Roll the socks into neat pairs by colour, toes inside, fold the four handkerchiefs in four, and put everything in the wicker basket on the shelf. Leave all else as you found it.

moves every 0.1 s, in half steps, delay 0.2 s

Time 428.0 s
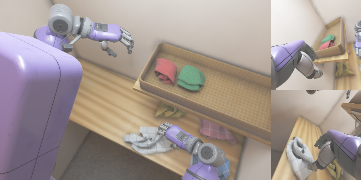C560 R517708312475595519432469566061t515509625i521584625m504586625r488586622e515685226 L473636371532595503406532491041t515481624i521425626m504425626r487425622e394651344

R517518493508486507500t500502500i500498500m500498500r500497500 L449546508500494496500
R517518493508486507500t500497501i500500501m500498501 L454564501500496496500
R517518493507488508500t500501500m500500501r500496500 L457574497500498496500
R518518492507488508500t500510499i500494500m500498500r500495500 L456574495501498497500
R517516493507488505500t500503500i500497500m500495500 L458574494501498497500
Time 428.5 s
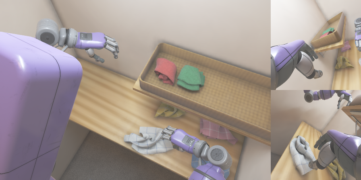C560 R521713310466591523427458554048t515516625i521578626m504581626r488580622e517683229 L459650373536593506408536485041t515481624i521425626m504425626r487425622e377663335

R514518492507488505500t500506499i500496499m500496499r500497500 L459574496501498497500e461540444
R509522495505492504500t501513498i500492499m500494499 L459576496500498496500
R503526498502496503500t500498500i500501500m500498500 L459574496500498496500
R500530500501500502500 L457574497501498497500
R500530500501500502500i500505501m500500501r500499500 L457574497501496497500
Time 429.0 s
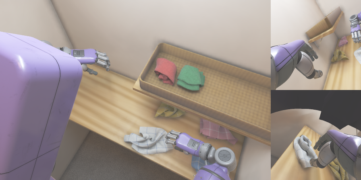C560 R524718309459588525425452546029t516528623i521570625m504575625r488576622e520682232 L448669372539592507410540484041t515481624i521425626m504425626r487425622e366672320

R500530500501500502500 L459574496501496497500
R500530500501500502500t500499500m500499500 L460568495501498497500
R500532500i500499500 L473546497
R500528500501500502500
R500518500 L500502500500500500500
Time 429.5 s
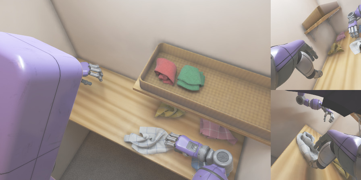C560 R524726309458587526426451545040t515519624i521575626m504574625r488575622e519683234 L438686371541591508411542482041t515481624i521425626m504425626r487425622e359677308

hold
Rt499498501
Rt499497501
Rt499496501
Rt499495501
Rt499494501
L503498501
Rt499493501
hold
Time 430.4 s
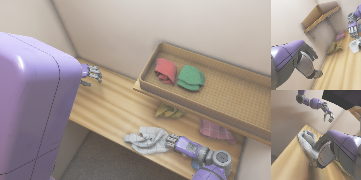C560 R524727309458587526426450545037t515522624i521574626m504574625r488575622e519683235 L438686371541591508411542482041t515481624i521425626m504425626r487425622e359677308

Rt499492501
hold
R498504501t499499501i500498500m500499500r500498500
R497502502t500506499i500494499m500497499 L501500502
Rt501517496i500489497m500494498r500496500
R495502503t503530490i500482495m500490497
R497502502t503528490i500484496m500491498r500493500
Rt502522490i499486496m500491498r500493500
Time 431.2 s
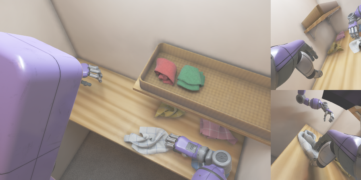C560 R524728309458587526426450545027t515528623i521568625m504571624r488573622e519683235 L439686371541591508411542482041t515481624i521425626m504425626r487425622e359677308

R498502501t498482506i500509503m500501502r500496500
R498502501t499493504i500501501m500502502r500495500
R498504501t501506499i500492498m500498500r500496500
Rt503524490i499484495m500493498
R499502503t503522490i499486495m500492498r500497500
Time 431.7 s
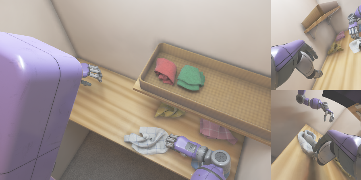C560 R523728309457587526426450545010t516538622i521562624m504564624r488564622e518683235 L439686371541591508411542482041t515481624i521425626m504425626r487425622e359677308

R499502503t499486505i500506502m500500502r499500500
R498504501m500500502r500498500
R498504501t500498502i500498500m500501501r500497500
Rt503522491i500487496m500495498
R498502501t506539479i499477491m500490495r500497500
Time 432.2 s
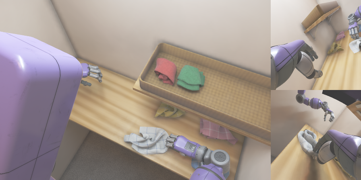C560 R523729310457587526426450545010t515536624i521562625m504560625r488561622e518683236 L439686371541591508411542482041t515481624i521425626m504425626r487425622e359677308

R498504501t505534479i499479490m500489495r500498500
Rr500498500
R498502501i500477490r500498500
Rm501494497r500498500
Rt505528481r500498500
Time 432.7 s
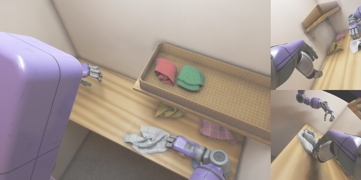C560 R522729310457587526426450545000t516549620i523558624m504553622r488557622e518683236 L439686371541591508411542482041t515481624i521425626m504425626r487425622e359677308

Rt505528482i496476489m501493498r500498500
hold
Rt505529481m501493497
Ri498475488m501492497r500499500
hold
hold
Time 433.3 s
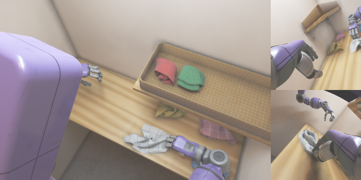C560 R522730310457587526426450545000t515551620i521559625m504553623r488554622e518683236 L439686371541591508411542482041t515481624i521425626m504425626r487425622e359677308

Ri498474488m501492496
R498492501500502500500t506529480
R495476503499506498500r500499500
R490460503499508498500
R490456503498510497500
R491454505498510497500
R491456505499510498500
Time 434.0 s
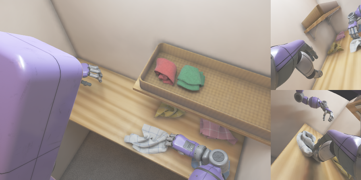C560 R521725310459587527427451548000t515551620i522559625m504553624r488552622e517684233 L439686371541591508411542482041t515481624i521425626m504425626r487425622e359677308

R493462504500508500500
R497480502
hold
hold
hold
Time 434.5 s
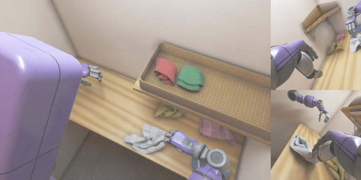C560 R520716311463588529430453553000t515551620i522559625m505553624r488552622e515685228 L439686371541591508411542482041t515481624i521425626m504425626r487425622e359677308

hold
hold
hold
hold
hold
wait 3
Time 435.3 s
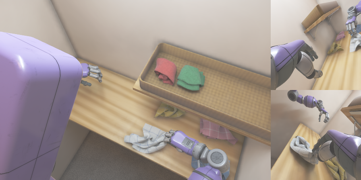C560 R520716311463588529430453553000t515551620i522559625m505553624r488552622e515685229 L439686371541591508411542482041t515481624i521425626m504425626r487425622e359677308

hold
hold
hold
hold
hold
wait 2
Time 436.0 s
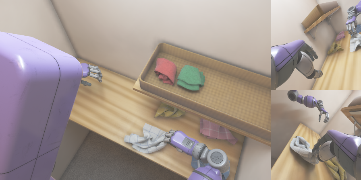C560 R520716311463588529430453553000t515551620i522559626m505553624r488552622e515685229 L439686371541591508411542482041t515481624i521425626m504425626r487425622e359677308

hold
hold
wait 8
R475490512500506500500 L497502502
R449482524500512500500 L492504502
R437478531500514500500 L490504503
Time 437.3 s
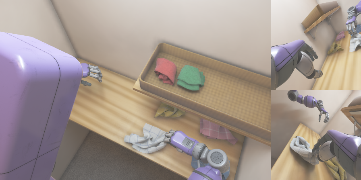C560 R520716312463588529430453554000t515551620i522559626m505553624r488552622e514685228 L439686371541591508411542482041t515481624i521425626m504425626r487425622e359677308

R439478530500514500500 L490504503501502497500
R439478530500514500500 L493504504
R439478530500514500500 L493504504
R437478531500514500500 L491502505
R435478532501514502500e452514509 L491504505
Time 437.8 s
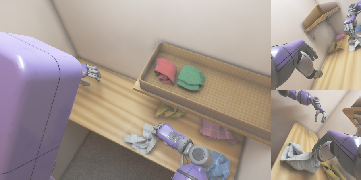C560 R504710319467588533437453562000t516551620i522559626m505553624r488552622e504689227 L437687372543590508412543483041t515481624i521425626m504425626r487425622e358677307

R439478530501514502500e460510507 L490504503500502500500
R440476532500514500500e478504501 L492504502
R443472532499514498500i497473487e492502502 L492502502
R445470533500514500500e498502505 L493504504501500497500
R448466534500516500500e496502514 L491504505
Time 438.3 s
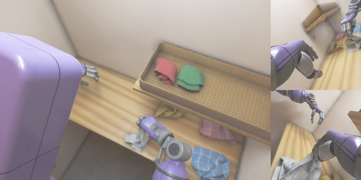C560 R488704327471589536445454569000t516551620i522559626m505553624r488552622e497691228 L434687373543590508411544484041t515481624i521425626m504425626r487425622e358676307

R449464536500516500500e501500518 L491504505
R446464535499516498500e507498524 L492504502500502500500
R448468534497516499500e509498527 L492504502
R448466534500516500500e504500535 L493502504
R446464535500516500500e499500542 L491504505499502498500
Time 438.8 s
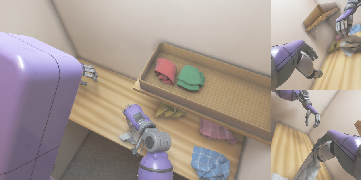C560 R476697336477589539454455576000t516551620i523559626m505553624r488552622e497691232 L433688374544589508412545484041t515481624i521425626m504425626r487425622e357676307

R448466534497516499500e497498548 L490504503
R451462535497516499500e496494553 L491502505
R465448531500516500500e506490559 L493504504502500499500
R478432526500514500500e519484565 L493504504
R489422522500514500500e530476573 L492504502
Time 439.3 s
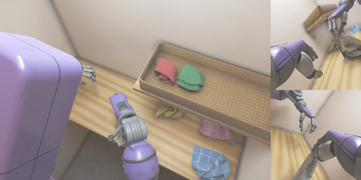C560 R463688344483590540464456583000t516551620i523559626m505553623r488552622e497690243 L430689374545589507412545485041t515481624i521425626m504425626r487425622e357676307

R490420524501514502500e530468577 L492504502500502500500
R490420524501514502500e530462582 L492506502499502498500
R489418525500514500500e529454587 L491502505
R489418525500514500500e528444590 L491504505
R489426522500514500500e524440583 L493502504502502499500
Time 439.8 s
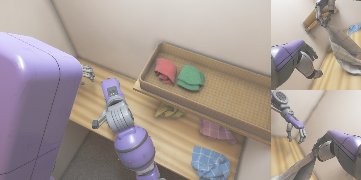C560 R460669351488590542475456586000t516551620i523559626m505552623r488552622e503684261 L429690375546589507412546486041t515481624i521425626m504425626r487425622e357676307

R493454513500510500500e515460551 L496502500
R498480505
hold
hold
hold
